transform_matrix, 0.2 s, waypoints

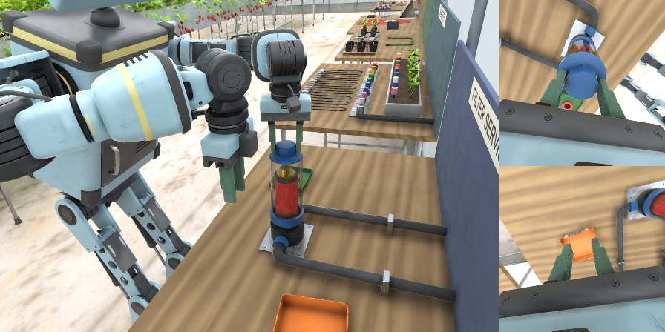R 521 -273 309, 0 0 -100, 0 100 0, 30. L 544 -21 281, -1 0 -100, -97 -25 1, 48. Base. Camera 764 -762 648, -35 81 -47, 93 36 -7
right matrix: -1.000 0.000 -0.001 0.521 0.000 1.000 0.001 -0.273 0.001 0.001 -1.000 0.309; gripper: 0.030
left matrix: 0.247 -0.969 -0.009 0.544 -0.969 -0.247 0.003 -0.021 -0.005 0.008 -1.000 0.281; gripper: 0.048
base: 0.000 0.000 0.000

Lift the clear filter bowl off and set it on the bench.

right matrix: -1.000 0.008 -0.001 0.522 0.008 1.000 0.001 -0.272 0.001 0.001 -1.000 0.309
left matrix: 0.221 -0.975 -0.009 0.544 -0.975 -0.221 0.003 -0.022 -0.005 0.008 -1.000 0.300; gripper: 0.038
